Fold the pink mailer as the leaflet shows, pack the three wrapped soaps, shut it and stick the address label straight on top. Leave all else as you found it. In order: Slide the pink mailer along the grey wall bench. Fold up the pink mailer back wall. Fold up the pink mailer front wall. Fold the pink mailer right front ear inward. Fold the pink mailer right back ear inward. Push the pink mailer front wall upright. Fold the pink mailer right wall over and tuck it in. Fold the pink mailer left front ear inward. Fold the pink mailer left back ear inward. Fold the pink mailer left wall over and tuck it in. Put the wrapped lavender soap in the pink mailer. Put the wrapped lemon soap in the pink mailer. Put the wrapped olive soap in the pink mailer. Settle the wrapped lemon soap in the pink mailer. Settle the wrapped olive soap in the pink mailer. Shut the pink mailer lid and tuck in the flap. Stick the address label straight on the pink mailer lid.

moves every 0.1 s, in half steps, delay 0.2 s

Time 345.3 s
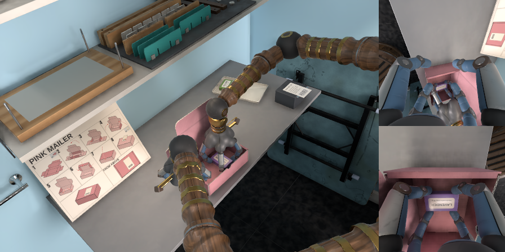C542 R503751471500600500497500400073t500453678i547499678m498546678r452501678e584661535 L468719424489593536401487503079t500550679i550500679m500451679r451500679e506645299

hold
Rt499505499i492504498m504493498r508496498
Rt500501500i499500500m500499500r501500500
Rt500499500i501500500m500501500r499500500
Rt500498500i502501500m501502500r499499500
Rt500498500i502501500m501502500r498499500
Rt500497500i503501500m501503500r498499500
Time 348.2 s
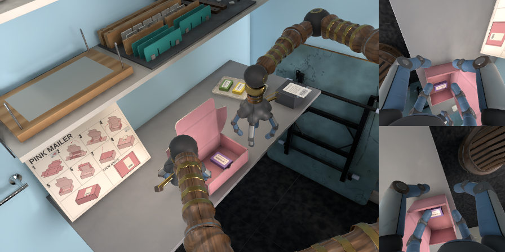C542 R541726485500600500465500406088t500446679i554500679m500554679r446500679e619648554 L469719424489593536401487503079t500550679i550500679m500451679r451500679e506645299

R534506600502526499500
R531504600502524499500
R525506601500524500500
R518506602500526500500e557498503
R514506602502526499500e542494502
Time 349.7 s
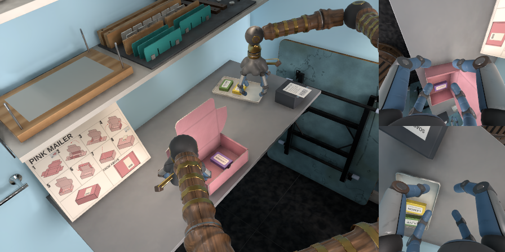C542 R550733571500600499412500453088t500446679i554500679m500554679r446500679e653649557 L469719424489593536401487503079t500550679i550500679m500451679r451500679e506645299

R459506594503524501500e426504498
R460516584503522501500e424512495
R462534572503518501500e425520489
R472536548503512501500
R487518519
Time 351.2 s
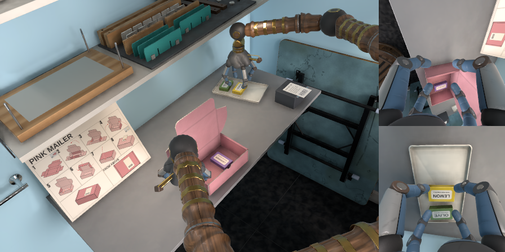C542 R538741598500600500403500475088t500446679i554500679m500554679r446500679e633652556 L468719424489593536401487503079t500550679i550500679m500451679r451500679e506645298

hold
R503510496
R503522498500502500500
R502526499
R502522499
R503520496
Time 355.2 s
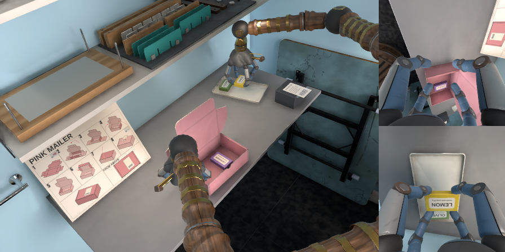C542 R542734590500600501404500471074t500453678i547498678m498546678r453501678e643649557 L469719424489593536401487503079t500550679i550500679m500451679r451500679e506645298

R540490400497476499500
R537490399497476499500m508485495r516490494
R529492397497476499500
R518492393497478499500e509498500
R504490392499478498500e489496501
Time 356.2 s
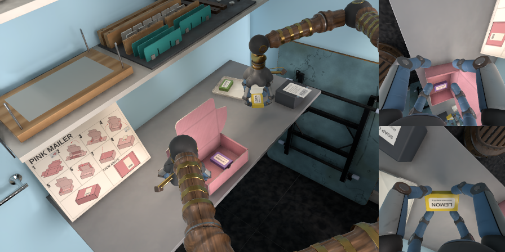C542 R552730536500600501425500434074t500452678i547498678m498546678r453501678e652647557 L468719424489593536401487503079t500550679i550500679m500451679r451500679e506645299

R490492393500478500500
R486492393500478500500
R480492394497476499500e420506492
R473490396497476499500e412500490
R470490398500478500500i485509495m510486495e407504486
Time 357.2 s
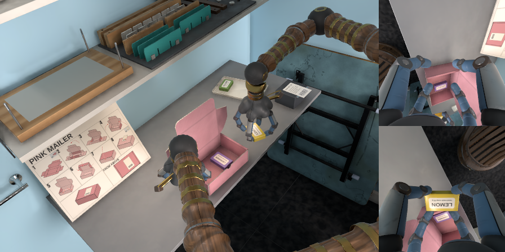C542 R539726480500600500460500409074t500452678i547498678m499546678r453501678e610648551 L468719424489593536401487503079t500550679i550500679m500451679r451500679e506645299

R428498428500478500500e402506452
R418500436498478501500e405502446
R416500440498478501500i485510495m511485495
R415500442499478503500
R417502450499478503500
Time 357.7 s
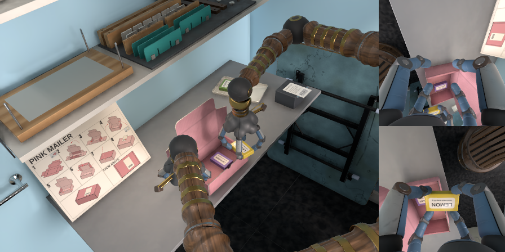C542 R519726460501600500481500402074t500452678i547498678m499546678r453501678e584648537 L468719424489593536401487503079t500550679i550500679m500451679r451500679e506645299

R420508464499482503500
R427522493499488503500e456508458
R434538521499492503500e476514474
R448556538e492528486
R467570539e500538491
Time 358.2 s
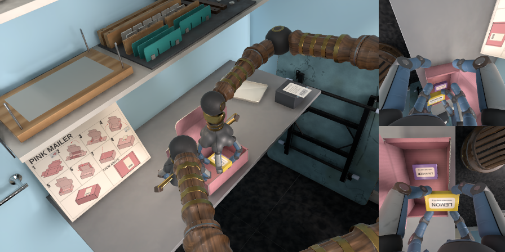C542 R497730451501600500497500400074t500452678i547498678m499546678r453501678e569650525 L468719424489593536401487503079t500550679i550500679m500451679r451500679e506645299

R482572529e502542492
R493568516e501540490
R498550508e500528491
R502534503
R501514502
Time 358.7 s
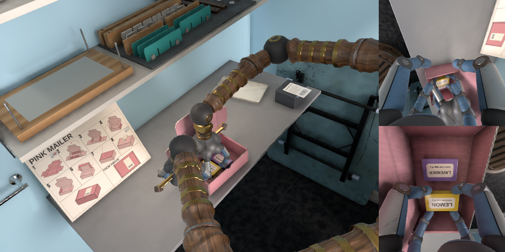C542 R489748458501600499498499400074t500452678i547498678m499546678r453501678e569659523 L468719424489593536401487503079t500550679i550500679m500451679r451500679e506645298

hold
R503498501
hold
hold
hold
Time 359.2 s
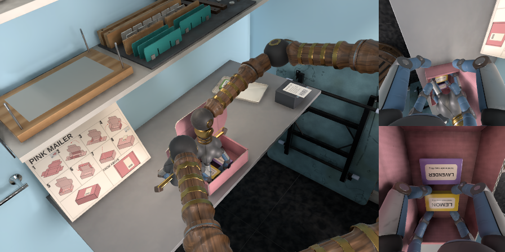C542 R489751458500600500498500400074t500452678i547498678m499546678r453501678e570660523 L468719424489593536401487503079t500550679i550500679m500451679r451500679e506645298

R503498501
R505498502
hold
R503498501
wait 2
Rt500505499i492504498m504493498r508496498
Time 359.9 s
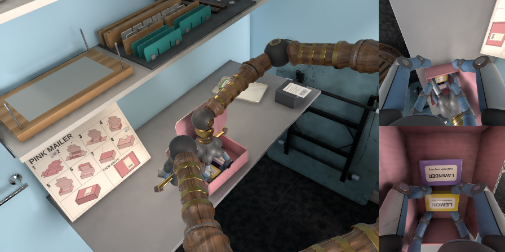C542 R490752459500600500498500400074t500452678i547498678m499546678r453501678e570660523 L468719424489593536401487503079t500550679i550500679m500451679r451500679e506645298

Rt500501500i499500500m500499500r501500500
Rt500499500i501500500m500501500r499500500
Rt500498500i502501500m501502500r499499500
Rt500498500i502501500m501502500r498499500
Rt500497500i503501500m501502500r498499500
Rt500497500i504501500m501503500r497499500
Rt500497500i504501500
hold
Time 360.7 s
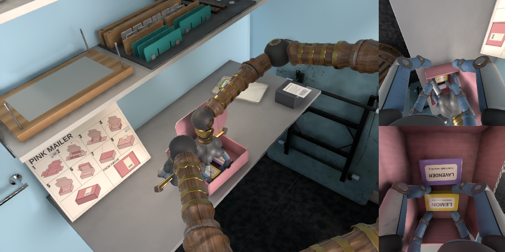C542 R490751459500600500498500400081t500449678i550498678m498550679r449502679e570660523 L468719424489593536401487503079t500550679i550500679m500451679r451500679e506645298

Ri501500500
Rt500500499
hold
R502484499i499499500
R502458499t500501501
R508432493t500500501i501500500m500502500r499499500
R518418483i502501500m501502500e494458506
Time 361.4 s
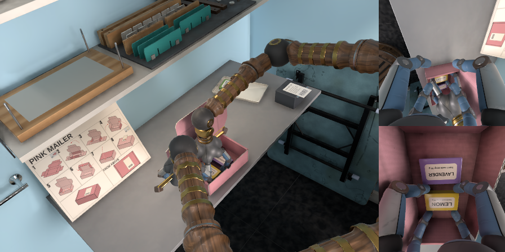C542 R490749459500600500498500400085t500447678i552498678m499552679r448501679e570659523 L468719424489593536401487503079t500550679i550500679m500451679r451500679e506645299

R532420471t500499500m501502500r498499500e493458504
R546430460i501501500e498468505
R559448467502504499500r500499500e505480509
R569466489502508499500e522490522
R580482515499512498500e542498538
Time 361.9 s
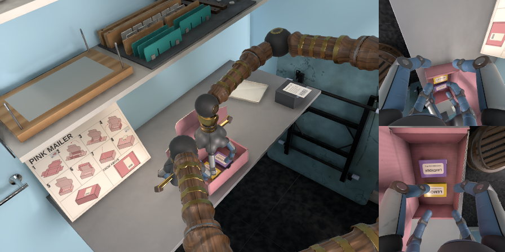C542 R497729452499600500497500400088t500446678i554499678m500554679r446500679e571649527 L468719424489593536401487503079t500550679i550500679m500451679r451500679e506645299

R584490540499516498500e561502551
R588496554499518498500e572504554
R588498558499520498500e582504557
R586498559499520498500e583504550
R583500561499520498500e588506547
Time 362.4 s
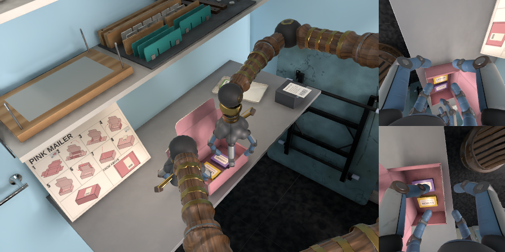C542 R519726460499600500483500401088t500446678i554499678m500554679r446500679e589648541 L468719424489593536401487503079t500550679i550500679m500451679r451500679e506645299

R574500566501520497500e588504542
R563502575501520497500e591500539
R550504584501518497500e590496534
R540506592499518498500e592496529
R535504595499520498500
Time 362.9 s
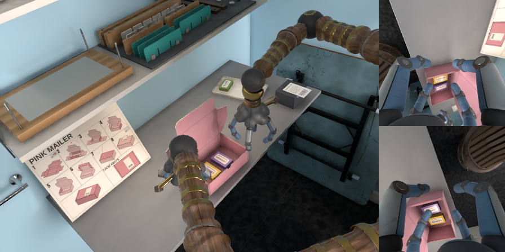C542 R538726479499600500465500406088t500446678i554499678m500554679r446500679e615648553 L468719424489593536401487503079t500550679i550500679m500451679r451500679e506645299

R532504594502520499500
R531506595502520499500
R528506594502518499500e569494509
R524504596502518499500e560492505
R518504598502520499500e552496503
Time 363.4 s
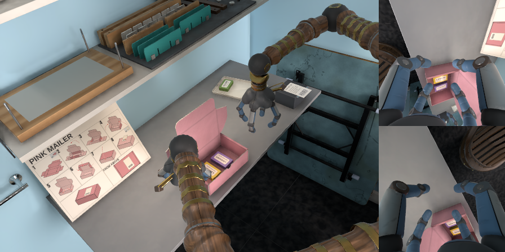C542 R547728505500600499449499414088t500446678i554499678m500554679r446500679e640647557 L469719424489593536401487503079t500550679i550500679m500451679r451500679e506645299

R514506598500520500500e544500501
R511506597503520501500e535496501
R511504597503518501500
R511504597502518499500
R509504598502520499500
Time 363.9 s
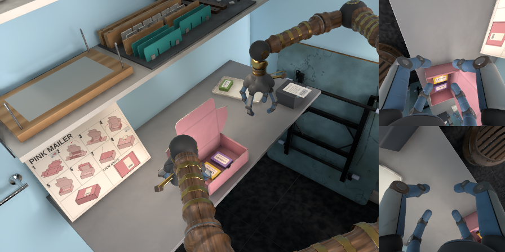C542 R552730533500600500434500425088t500446678i554499678m500554679r446500679e653647557 L469719424489593536401487503079t500550679i550500679m500451679r451500679e506645299

R509504598503520501500e511502499
R501504596503520501500e500498500
R485504591503520501500e478502501
R466504586501518502500e455504502
R452502582503518501500
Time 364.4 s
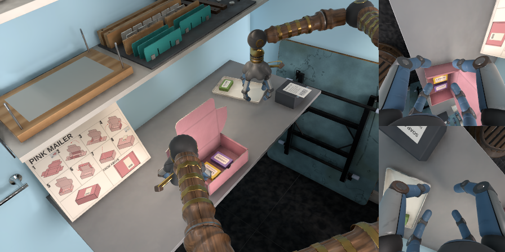C542 R553732560501600499421500439088t500446678i554499678m500554679r446500679e656647557 L469719424489593536401487503079t500550679i550500679m500451679r451500679e506645299

R445502581503520501500
R441504579503520501500
R441502579503518501500e409504494
R441502579503518501500e405500489
R440502577503520501500e401502482
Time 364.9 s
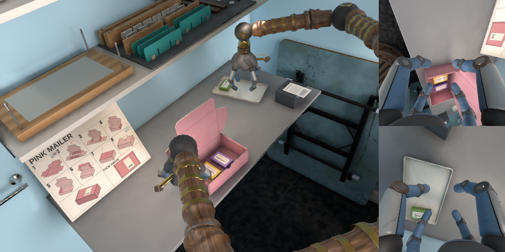C542 R539733584501600499411500454088t500446678i554499678m500554679r446500679e637649557 L468719424489593536401487503079t500550679i550500679m500451679r451500679e506645299

R442504576505518502500
R446510567505516502500e391524469
R454526553503512501500e397534459
R465536540503508501500
R480522521
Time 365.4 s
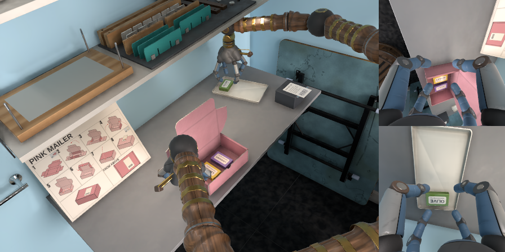C542 R524736605500600498405500469088t500446678i554499678m500554679r446500679e611653550 L468719424489593536401487503079t500550679i550500679m500451679r451500679e506645298

hold
hold
hold
hold
hold
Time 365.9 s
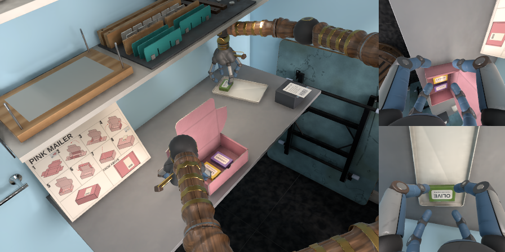C542 R521741609500600499404500471088t500446678i554499678m500554679r446500679e605654548 L469719424489593536401487503079t500550679i550500679m500451679r451500679e506645298

R499498494
R500496491
hold
hold
hold
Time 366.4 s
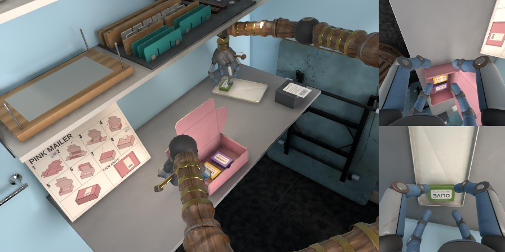C542 R520741609500600500404500471088t500446678i554499678m500554679r446500679e605654548 L468719424489593536401487503079t500550679i550500679m500451679r451500679e506645298

hold
R503510496t500502500i498501500m500498500r502500500
R504522495i496501500m500496499r505500499
R504526495t500501500i499500500m500498500r501500500
R505522497t500503499i496500499m500495499r505500499
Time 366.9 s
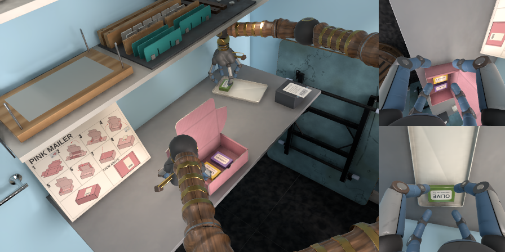C542 R520743609500600500404500471085t500448678i552500678m500552678r448500679e604656547 L468719424489593536401487503079t500550679i550500679m500451679r451500679e506645298

R503520498t500507499i490500498m500490498r510500498
R503518496t500500501i501500501m500501501r499500501
R502518495
R504522495t500500501i501500502m500500502r499501502
Rt500508500i495500502m500491500r505501502
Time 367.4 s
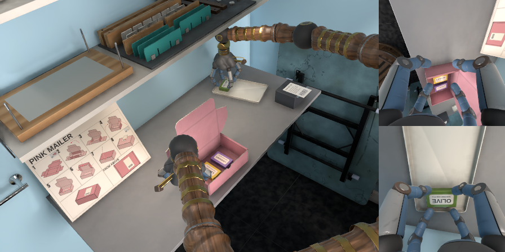C542 R520748609500600500404500471080t500450679i546500677m500549679r455499677e603658546 L469719424489593536401487503079t500550679i550500679m500451679r451500679e506645298

Rt500512500i492500502m500487500r508501502
Rt500512500i491500501m500488499r510501501
Rt500502500i490500501m501499500r506501501
Rt500504498i497500499m502493497r503500499
R503524496500498500500t500509496i494500497m502486494r507500497
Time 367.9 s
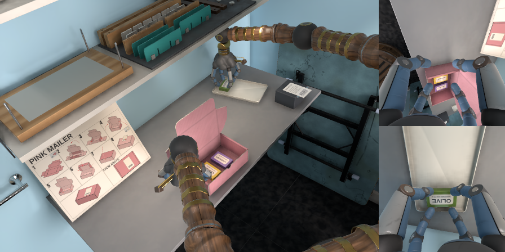C542 R521748609500600500404500471063t500459680i539500678m498541680r462500678e602658546 L469719424489593536401487503079t500550679i550500679m500451679r451500679e506645299

Rt500513494i491500495m502481492r511500495
hold
Rr505500498
Ri499500500
hold
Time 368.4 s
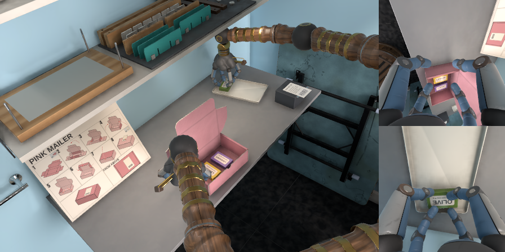C542 R521749609501600501404501472059t500460678i528500673m497539678r473500673e601659545 L469719424489593536401487503079t500550679i550500679m500451679r451500679e506645299

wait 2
R503512494
R503496494
R503478494
R503476496
Rt500504500i496500500m500494499r504500500
R503492494
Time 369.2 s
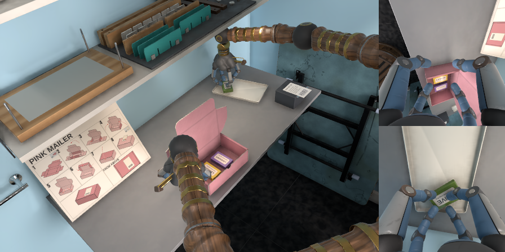C542 R520747609500600500404501471034t500470674i528500673m500524672r473500673e604658547 L468719425489593536401487503079t500550679i550500679m500451679r451500679e506645299

Rt500494505i507500506m500513507r491500506
Rt500494503i506500504m500508505r494500504
Rt500494503i507500504m500511505r491500504
R503496496t500495502i506500502m500508502r494500502
R504484495500494500500t500491501i510500501m500512501r489500501
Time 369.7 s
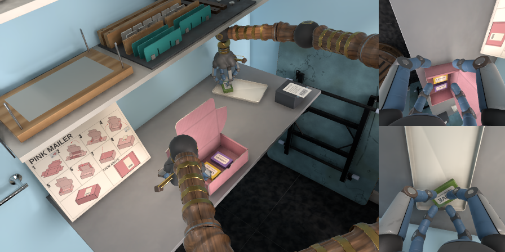C542 R521746609500600500404500471042t500467677i532500677m500530677r469500677e604658547 L468719424489593536401487503079t500550679i550500679m500451679r451500679e506645298

R505474493500486500500t500487501i514500501m500515501r486500501 L503498496
R504476491500478500500t500484500i517500500m500517500r483500500
R504486491500474500500t500487500i513500500m500513500r486500500
R504494491500474500500m500508500r492500500
R504496491500474500500
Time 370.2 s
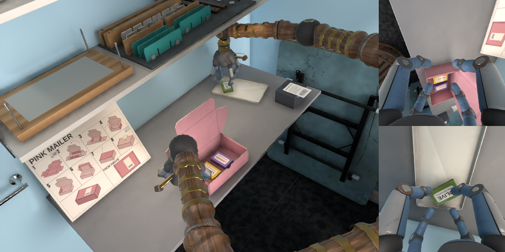C542 R521742608500600500409500459080t500450679i549500679m500549679r451500679e607656548 L469719424489593536401487503079t500550679i550500679m500451679r451500679e506645298

R504494491500474500500
R503492489500472500500i501500500
R503492489500472500500
R504492491500474500500
R504494491500474500500e492492498
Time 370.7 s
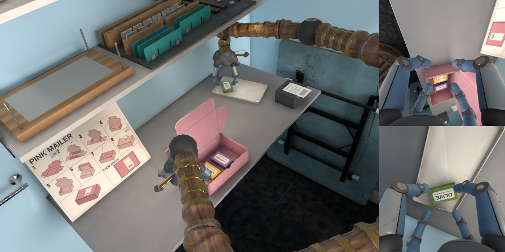C542 R521741606500600500422500437090t500445679i554500679m500554679r446500679e609656549 L469719424489593536401487503079t500550679i550500679m500451679r451500679e506645298

R504494491500474500500
R503494494501484502500
hold
hold
R501496497
